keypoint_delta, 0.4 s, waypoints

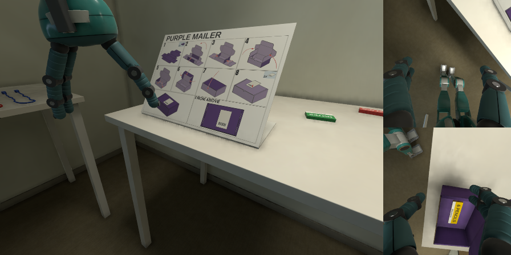R 393 63 121, 1 100 0, 35 -1 94, 86, tips 0 -52 145, 12 51 147, -12 51 147. L -139 73 262, 7 99 10, 99 -8 7, 126, tips 0 75 146, 12 -74 147, -12 -74 147. Base. Head 0 24. Camera 197, 0 41 91, 100 0 0

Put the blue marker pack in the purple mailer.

R501500500498501496501501504t500501500i500500500m500500500 L501500500499500500499499500t500500500 B476531540
